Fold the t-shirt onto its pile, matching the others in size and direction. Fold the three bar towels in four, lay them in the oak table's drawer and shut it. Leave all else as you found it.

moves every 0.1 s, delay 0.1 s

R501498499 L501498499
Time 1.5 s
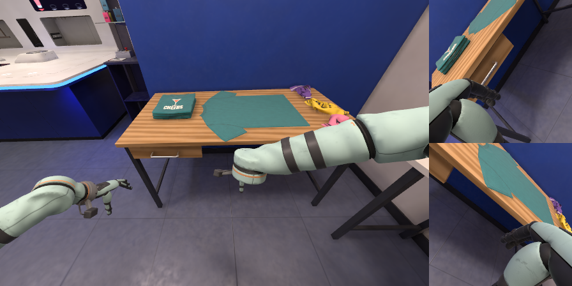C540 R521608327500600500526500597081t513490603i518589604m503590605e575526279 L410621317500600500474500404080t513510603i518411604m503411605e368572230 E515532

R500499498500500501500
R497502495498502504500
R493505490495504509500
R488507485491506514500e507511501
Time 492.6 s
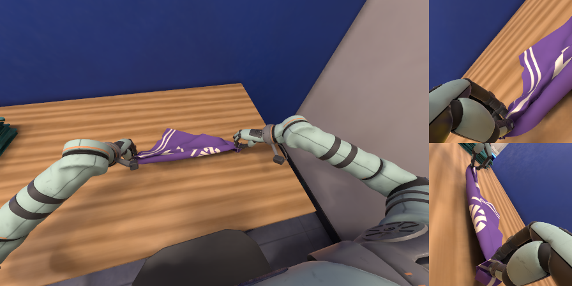C553 R527612327478597511413475544000t513537602i516547604m503547604e618580273 L434611313499600505515505401000t515463603i517451605m503451605e387592237 E485545

R496517501498502495500e490512505
R497515501498502495500e490511505
R498508500t502511495i501490496m500497499
R498501499499501499500t501500500i502498499m500501500
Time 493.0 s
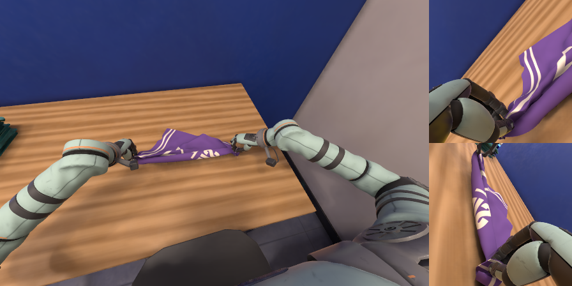C553 R526619328484598509413482546000t513537602i516547604m503547604e614584274 L434611313499600505515505401000t515463603i517451605m503451605e387591237 E485545

R498498499t500488502i502507501m500508501
R498498500t500490502i501504501m500504501
Rt500484502i500510501m500509501
R499498500t500494501i500503500m500502501
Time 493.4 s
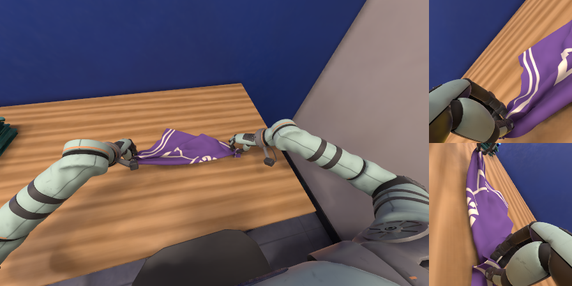C553 R525619328485598508413483547014t513526604i518553605m503553605e614584275 L434611313499600505515505401000t515463603i517451605m503451605e387592237 E485545

R498498500t500492500i500507500m500507500
R499497500t500499500i500501500m500501500
R503489499500501499500t500494500i500506500m500507500
R508479499500502499500t500499500i500502500m500502500
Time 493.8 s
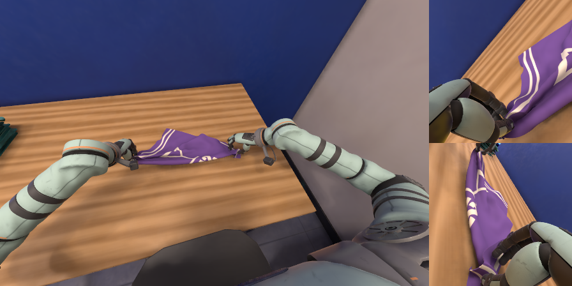C553 R525617328485599508414483548025t513521604i518558605m503558605e614583276 L434611313499600505515505401000t515463603i517451605m503451605e387591237 E485545

R509475500500503498500t500496500i500505500m500505500
R508475500499504498500t500498500i500502500m500501500
R505479501499504498500t500497500i500503500m500503500
R500484502499503499500
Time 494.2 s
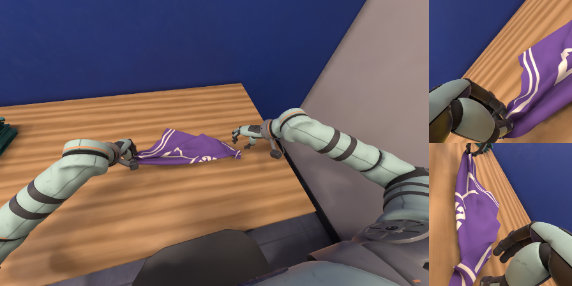C553 R529607329488599508416486552032t513517604i518562605m503562605e617575278 L434611313499600505515505401000t515463603i517451605m503451605e387592237 E485545

R493488505499502499500t500497500i500502500m500502500
R487492509499502498500i500502500m500502500
R478493513499502498500t500497500i500502500
R471493516499503499500i500502500m500502500
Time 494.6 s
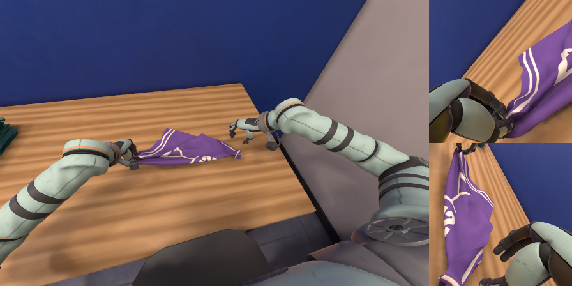C553 R523604333491599506417489555037t513515604i518564605m503564605e611575286 L434611313499600505515505401000t515463603i517451605m503451605e387592237 E485545

R465493519499503499500t500498500i500502500m500502500
R460493521499502498500t500498500i500502500m500502500e457510532
R455494521499502498500t500498500i500502500m500502500
R453496520500503499500t500498500i500502500m500502500
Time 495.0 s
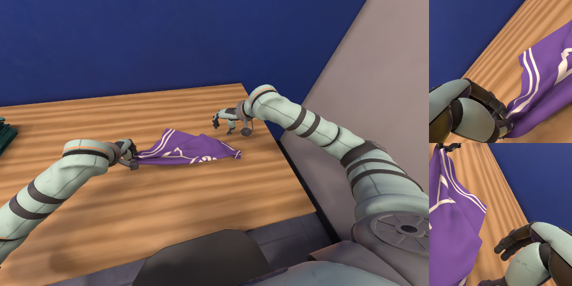C553 R506602343494600504419493559041t513512604i518566605m503566605e593578300 L434611313499600505515505401000t515463603i517451605m503451605e387592237 E485545

R455497518500503499500t500498500i500502500m501502500
R458497516500503499500t500498500i500502500
R461498513500502499500
R464501509500502499500m500501500
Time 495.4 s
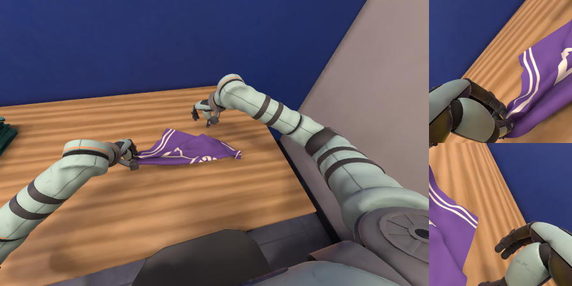C553 R487601350496600503422496562045t512511604i518568605m504568605e574577308 L434612313499600505515505401000t515463603i517451605m503451605e387592237 E485545

R467505508500502499500
R468508507
R469511507500501500500
R471514506500502499500
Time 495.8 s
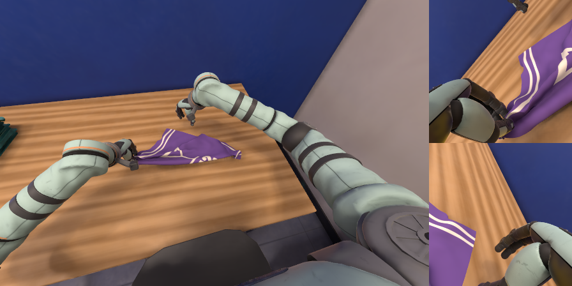C553 R473605354498600501423498564046t512510604i518569605m504569605e558577311 L434612313499600505515505401000t515463603i517451605m503451605e388592237 E485545

R472515504
R474515504500501500500
R477516503500501500500
R479515502500501500500
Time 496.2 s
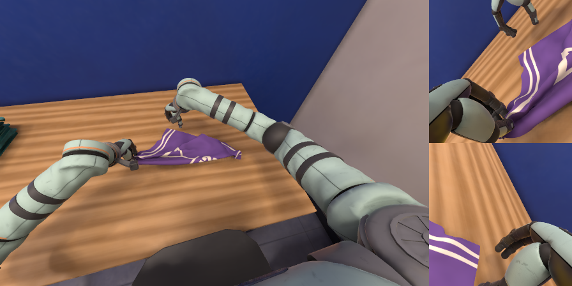C553 R461612356500600500424500565046t512510604i518569605m504569605e545577310 L434612313499600505515505401000t515463603i517451605m503451605e388592237 E485545

R481513501500501500500
R484511501
R492507500
R498501499
